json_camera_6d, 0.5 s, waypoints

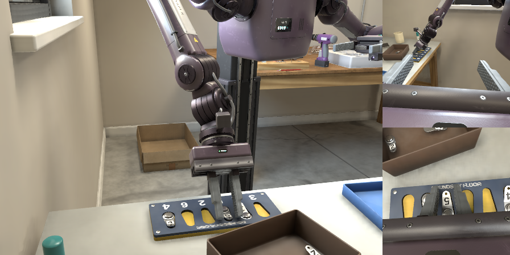R 68 151 624, 13 92 -36, -98 6 -19, 24. L 456 -221 968, -90 21 -39, -43 -23 87, 110. Base. Camera 378, 0 -94 -33
{"right": {"position": [0.068, 0.151, 0.624], "rotation": [0.151, -0.376, -0.914, -0.981, 0.061, -0.187], "gripper": 0.024}, "left": {"position": [0.456, -0.221, 0.968], "rotation": [-0.093, -0.951, -0.295, -0.428, -0.229, 0.874], "gripper": 0.110}, "base": [0.000, 0.000, 0.000]}

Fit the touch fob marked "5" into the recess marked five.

{"right": {"position": [0.067, 0.106, 0.620], "rotation": [0.150, -0.375, -0.915, -0.980, 0.063, -0.187], "gripper": 0.060}, "left": {"position": [0.456, -0.221, 0.968], "rotation": [-0.093, -0.951, -0.294, -0.428, -0.229, 0.874], "gripper": 0.110}, "base": [0.000, 0.000, 0.000]}
